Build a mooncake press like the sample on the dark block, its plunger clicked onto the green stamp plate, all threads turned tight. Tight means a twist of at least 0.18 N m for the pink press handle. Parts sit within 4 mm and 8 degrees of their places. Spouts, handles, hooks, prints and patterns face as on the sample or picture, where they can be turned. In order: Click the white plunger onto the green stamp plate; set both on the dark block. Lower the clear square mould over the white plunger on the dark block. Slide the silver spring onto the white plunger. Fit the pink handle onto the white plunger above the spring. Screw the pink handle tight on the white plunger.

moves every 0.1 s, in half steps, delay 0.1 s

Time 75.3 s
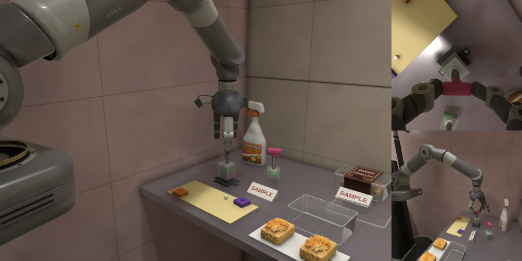C515 R521577501500600505503495600035t500470675i530594676m500528677r470594676e477464421

R500506500500540500500
R500506500500578500500
R499506501500562500500
R500506500500526500500
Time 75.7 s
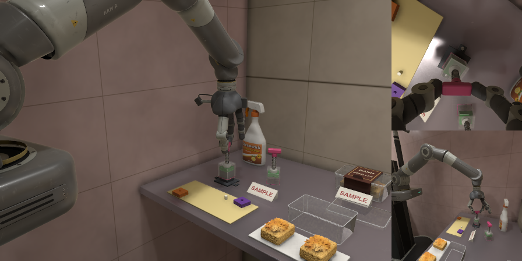C515 R520577501502600505532495595035t500470675i530594676m500528677r470594676e475463422

hold
hold
R500506500500536500500
R500506500500566500500
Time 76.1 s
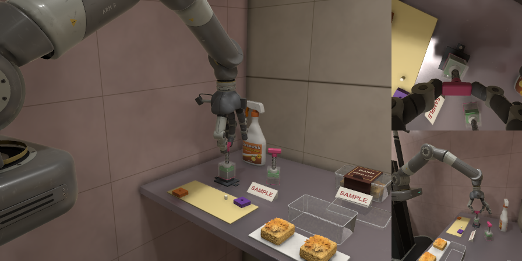C515 R521577501502600505546495588035t500470675i530594676m500528677r470594676e474462423

R499506501500548500500
hold
hold
hold
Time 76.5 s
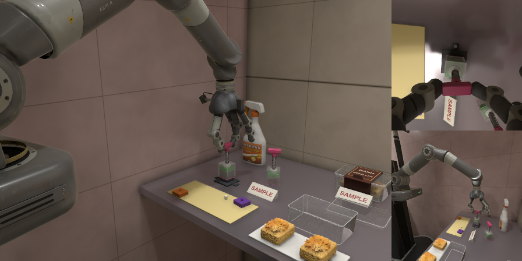C515 R520577501504600504569495572035t500470675i530594676m500528677r470594676e471462425

R500506500500498500500t500513497m500481495
R500504500500494500500t500504499m500493499
R500504500500494500500t500499500m500501500
R500504500500494500500t500498500m500502500
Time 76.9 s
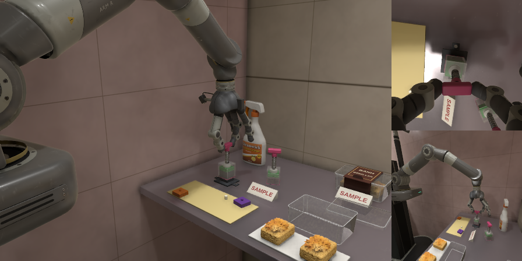C515 R521577501504600504566494575037t500469675i530594676m500529678r470594676e471462425

Rt500497500m500503500
R500498500500496500500t500496500m500503500
R500478500t500486500i500514492m500512500r500514493
R500452497t500485500i500520489m500514500r500517491
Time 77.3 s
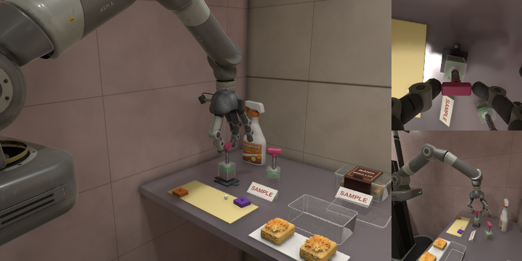C515 R520576501503600504564495577044t500465675i530595676m500533678r470594676e471462424

R491432486505500497500i500520488r500521488
R481426473512500492500i500517488r500515490
R472434459518500486500i500511491r500512491
R466450451522500485500i500508494r500508493
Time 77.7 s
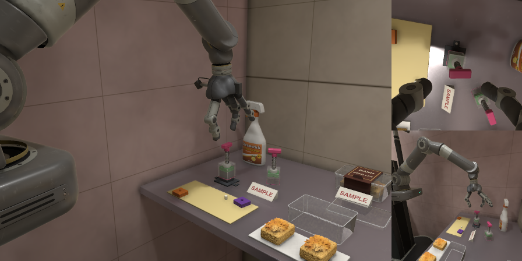C515 R519564499506599509564489576069t500453675i530616664m500545678r470616664e467450418

R468466455519500488500i500504497
R475476465514500491500r500503497
R488488481507500495500
R495496493i500502498
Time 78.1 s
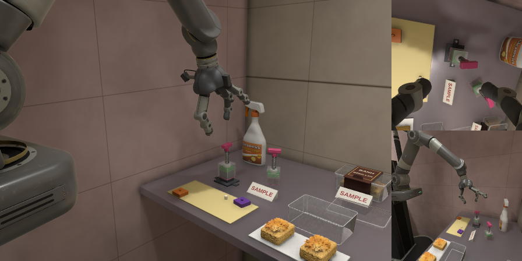C515 R512555489517596524561471573071t500452675i530623659m500546678r470624657e457434404

Rr500501500
hold
hold
hold
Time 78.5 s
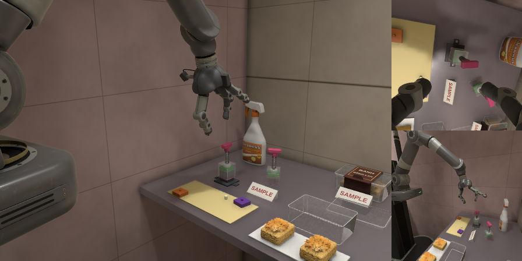C515 R512555489517596524562471573071t500452675i530622659m500546678r470626656e457432403

hold
hold
hold
hold
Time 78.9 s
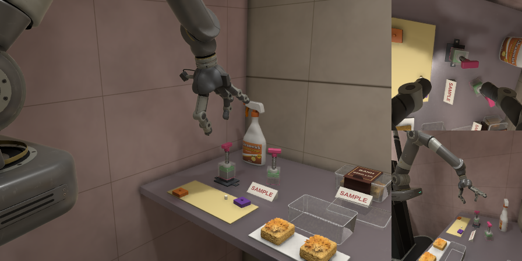C515 R512555489517596524562471573071t500452675i530623659m500546678r470625657e457433403

hold
hold
hold
hold
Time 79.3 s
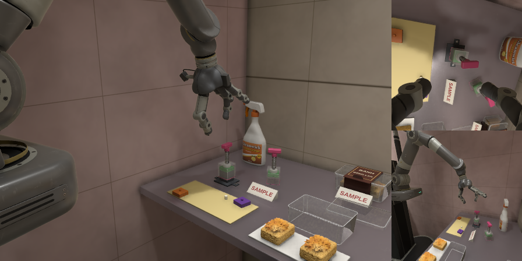C515 R512555489517596524562471573071t500452675i530623659m500546678r470625657e457433403

done
